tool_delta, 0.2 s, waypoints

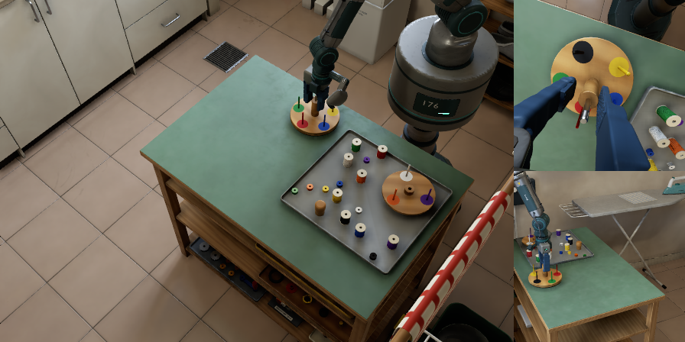R 161 1434 1293, 0 100 0, 75 0 -66, 38. Base. Camera 2331, -3 81 58, 100 4 0

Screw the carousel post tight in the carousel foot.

R507498500500500443500 B500500500
